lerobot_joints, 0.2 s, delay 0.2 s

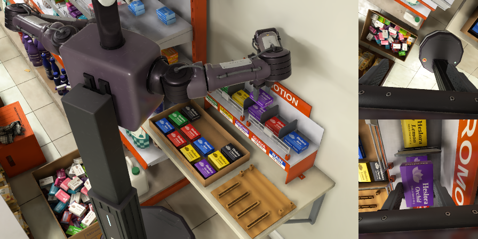R joints 100 54 -118 87 -70 7 57, 512 -343 1068, 0 0 -100, 91 -40 0, 55. L joints 104 86 -127 141 -74 -17 142, 260 291 1058, 0 0 -100, 0 -100 0, 110. Torso joints 921. Base. Camera -718 -750 2240, 58 39 -72, 52 -86 -5
{"right_j1.pos": 99.6, "right_j2.pos": 53.5, "right_j3.pos": -117.6, "right_j4.pos": 86.7, "right_j5.pos": -70.5, "right_j6.pos": 6.8, "right_j7.pos": 56.8, "right_grip.pos": 50, "left_j1.pos": 104.4, "left_j2.pos": 86.0, "left_j3.pos": -127.4, "left_j4.pos": 141.0, "left_j5.pos": -74.2, "left_j6.pos": -17.1, "left_j7.pos": 142.3, "left_grip.pos": 100, "t1.pos": 921.4, "forward.pos": 0.0, "left.pos": 0.0, "turn_left.pos": 0.0}

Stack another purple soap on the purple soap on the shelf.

{"right_j1.pos": 95.4, "right_j2.pos": 52.1, "right_j3.pos": -118.3, "right_j4.pos": 84.4, "right_j5.pos": -66.3, "right_j6.pos": 5.6, "right_j7.pos": 57.0, "right_grip.pos": 47, "left_j1.pos": 104.2, "left_j2.pos": 85.9, "left_j3.pos": -127.5, "left_j4.pos": 140.8, "left_j5.pos": -73.9, "left_j6.pos": -17.3, "left_j7.pos": 142.2, "left_grip.pos": 100, "t1.pos": 922.5, "forward.pos": 0.0, "left.pos": 0.0, "turn_left.pos": 0.0}
